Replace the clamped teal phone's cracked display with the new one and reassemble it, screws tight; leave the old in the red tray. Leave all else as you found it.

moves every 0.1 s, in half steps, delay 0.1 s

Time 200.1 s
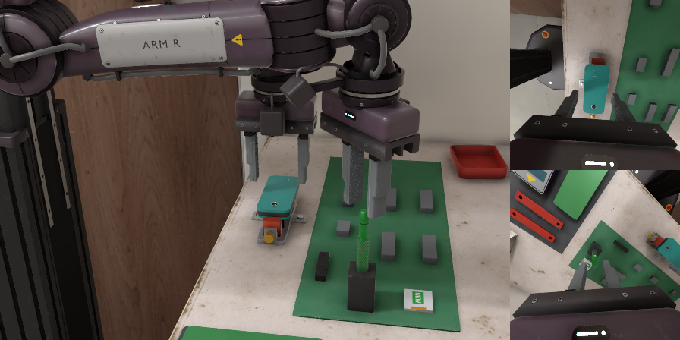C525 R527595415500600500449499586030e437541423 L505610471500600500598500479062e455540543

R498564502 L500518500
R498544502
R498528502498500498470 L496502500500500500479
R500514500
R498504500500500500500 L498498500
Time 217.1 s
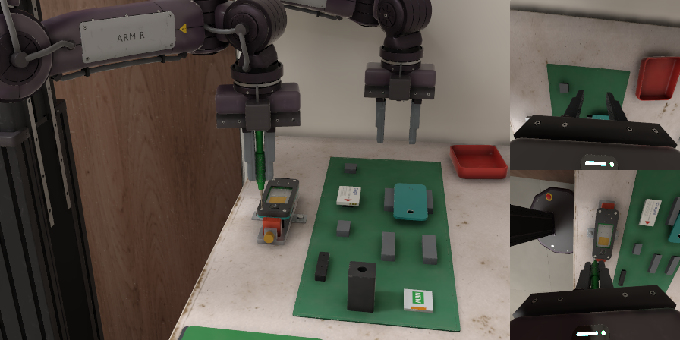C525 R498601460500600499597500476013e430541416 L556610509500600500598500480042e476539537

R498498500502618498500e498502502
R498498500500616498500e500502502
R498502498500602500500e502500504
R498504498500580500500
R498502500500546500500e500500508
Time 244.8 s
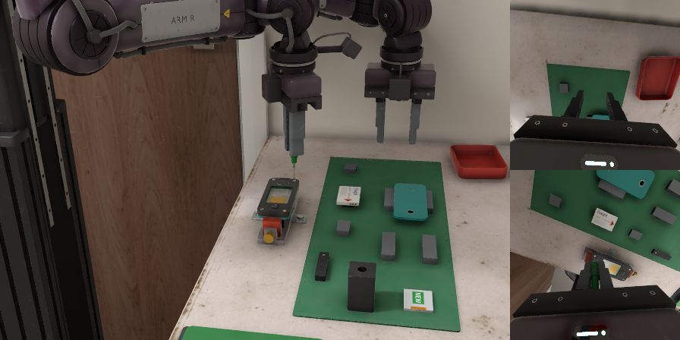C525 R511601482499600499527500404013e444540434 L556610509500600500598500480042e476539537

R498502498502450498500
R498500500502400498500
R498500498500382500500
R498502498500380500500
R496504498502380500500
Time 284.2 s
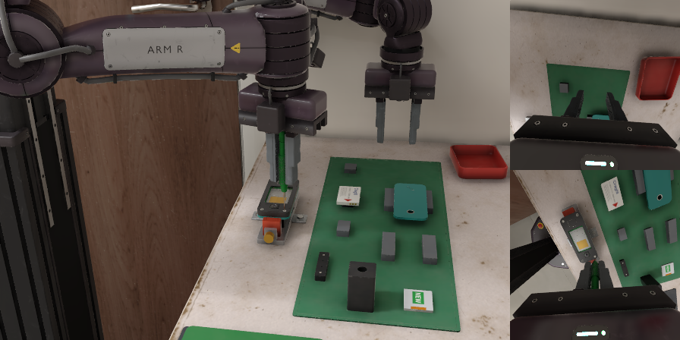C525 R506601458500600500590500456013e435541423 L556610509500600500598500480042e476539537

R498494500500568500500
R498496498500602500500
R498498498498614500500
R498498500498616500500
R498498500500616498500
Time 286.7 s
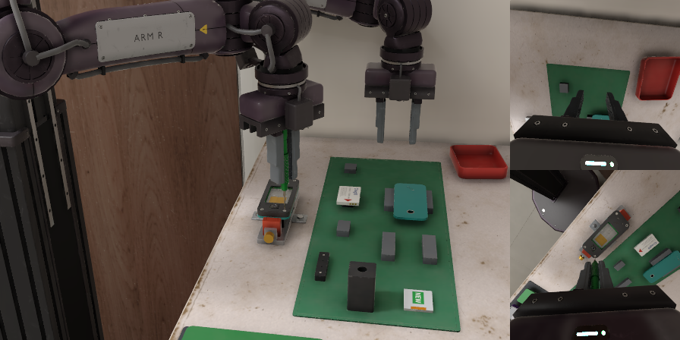C525 R506601458500600500591500542013e434541420 L556610509500600500598500480042e476539537

R498498500500618500500e504500502
R498500498500618500500e502500500
R498500498500618500500e500502502
R498498498500618500500e500500502
R498498498500614500500e498500502
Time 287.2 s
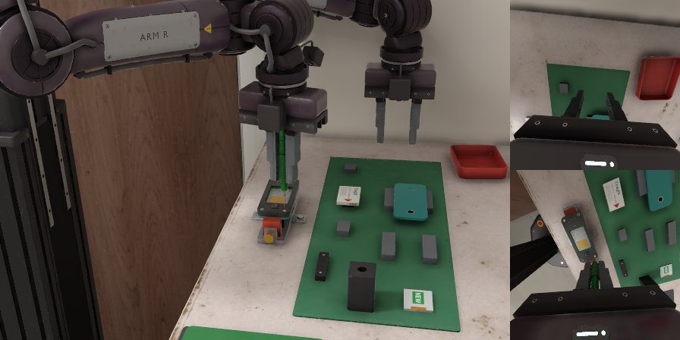C525 R506601458500600500577500436013e435541420 L556610509500600500598500480042e476539537

R498502500500600500500e496500506
R498504500500580498500
R498502500500546498500
R498500498500516500500
R498500498
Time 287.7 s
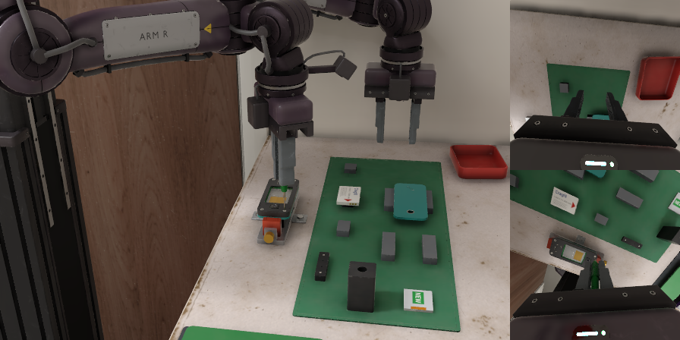C525 R506601458500600500527500404013e435541422 L556610509500600500598500480042e476539537

hold
R498500500500490500500
R498500500500450500500
R498502500500406498500
R496502498500384498500
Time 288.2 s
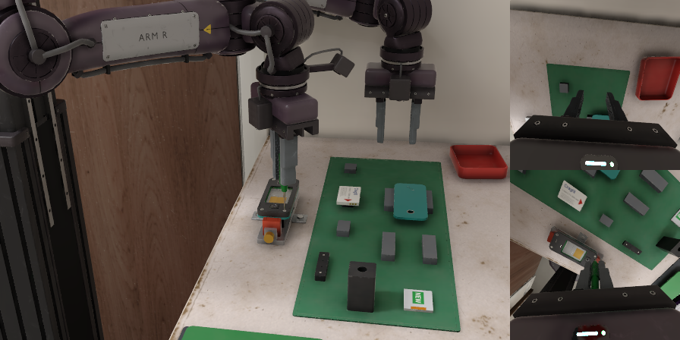C525 R506601458500600500560500420013e433541420 L556610509500600500598500480042e476539537

R496502498500380500500
R498504498500380500500
R496504498500380500500
R496504498500378500500
R498504498500378500500
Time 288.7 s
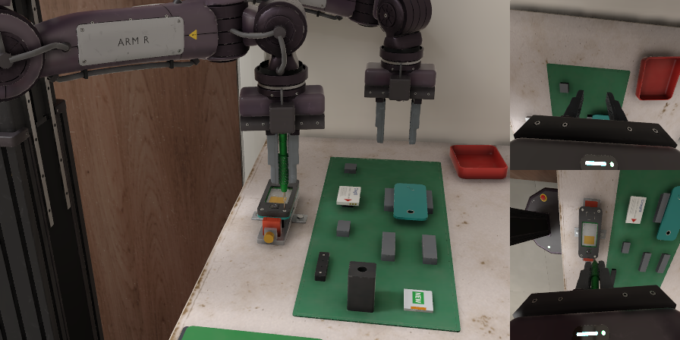C525 R506601458500600500598500519013e427541417 L556610509500600500598500480042e476539537

R498504498500380500500
R498504498500380500500
R498504498500380500500
R498504498500378500500
R498504498500378500500
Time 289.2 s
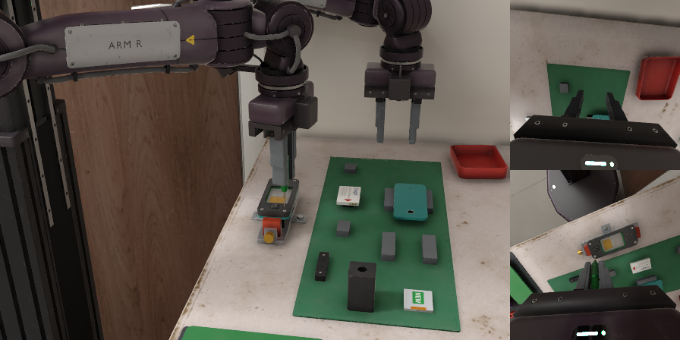C525 R506601458500600500525500597013e425540417 L556610509500600500598500480042e476539537

R498504498500380498500
R496504498500380498500
R498504498500380500500
R498504498498380500500
R498504498498380498500
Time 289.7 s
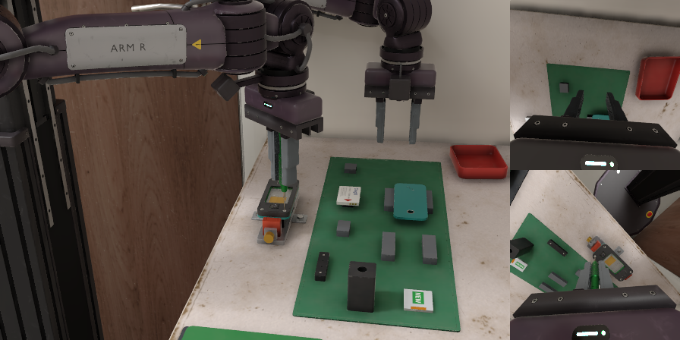C525 R506601458500600500424500565013e426541419 L556610509500600500598500480042e476539537

R498504498500378500500
R498504498500380500500e528504512
R498504500500380500500
R498504498500380500500
R496504498500380500500
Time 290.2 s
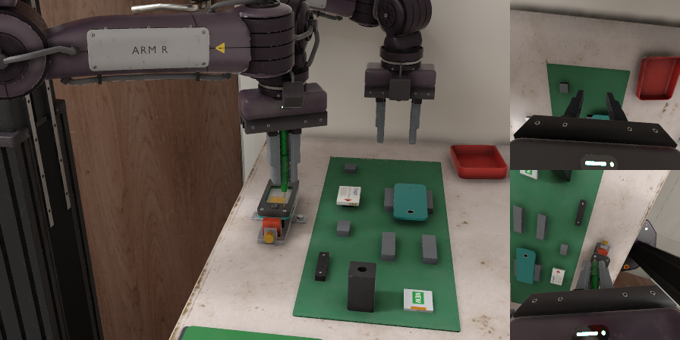C525 R506601458500600500409500459013e432541422 L556610509500600500598500480042e476539537

R496504498500378500500e516500496
R496504498500378500500e506500492
R496504498500380500500e504500492
R496504498500380500500e504500496
R496504498500378500500e504502496
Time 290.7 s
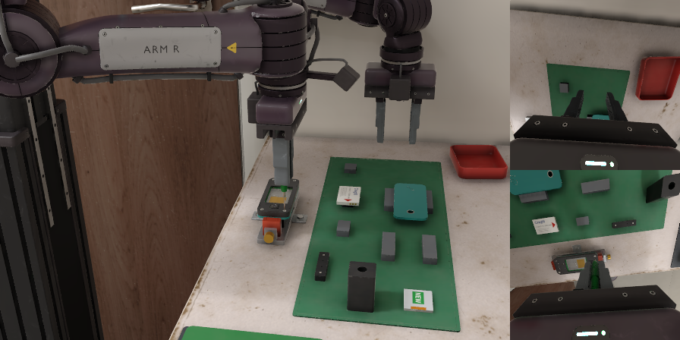C525 R506601458500600500498500400013e434541422 L556610509500600500598500480042e476539537

R496504498500378500500e504500496
R498504498500380500500e506500498
R498504498500380500500e508500498
R496504498500390500500
R498500498500446500500
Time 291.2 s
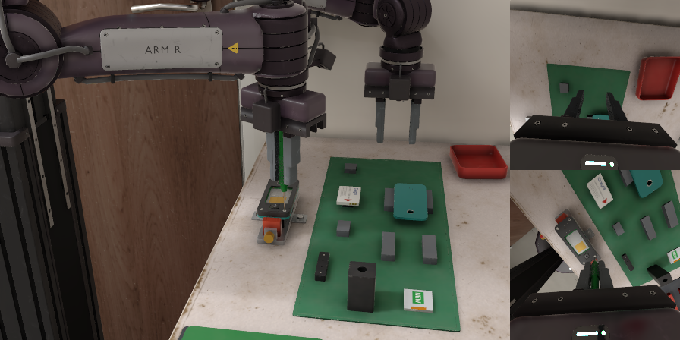C525 R506601458500600500588500452013e435541422 L556610509500600500598500480042e476539537

R498496500500512500500
R498494500500566500500
R498496498500602500500
R498498498500616500500
R498498498498616498500
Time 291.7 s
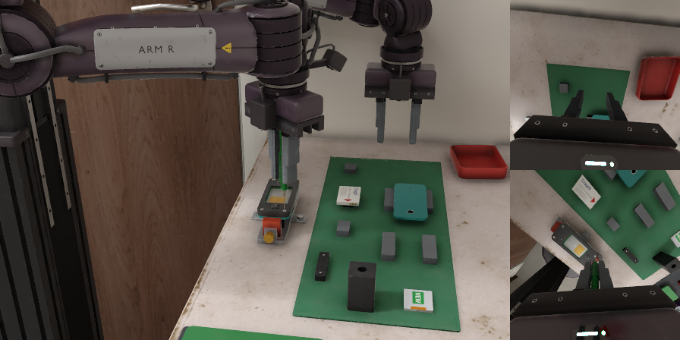C525 R506601458500600500542501409013e431541423 L556610509500600500598500480042e475539537

R498498500498616498500
R498500500500618500500
R500500500502618500500
R498498500500616500500
R498498498500616500500
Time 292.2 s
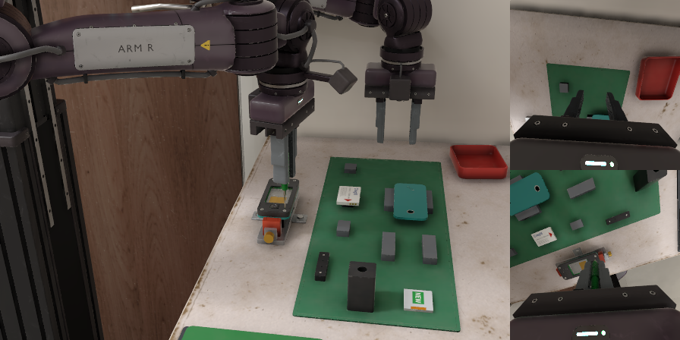C525 R506601458500600500437500423013e426541420 L556610509500600500598500480042e476539537

R498498498500618498500
R498500500498618500500
R498500500498618500500
R500498500500618500500
R498498500500616500500
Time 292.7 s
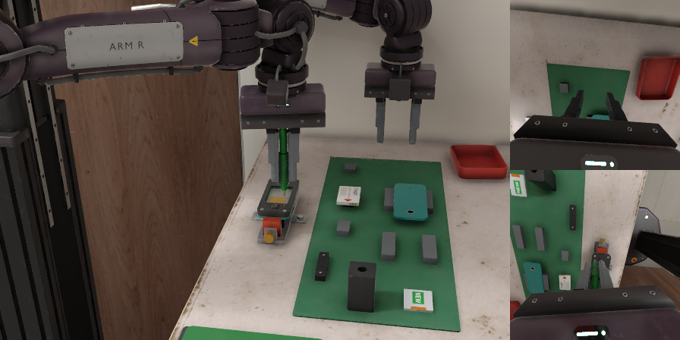C525 R506600458500600500403500524013e425541417 L556610509500600500598500480042e476539537

R498500500500616500500
R498500498500618498500
R498500498500618500500
R498498498500618500500
R498498500500618500500
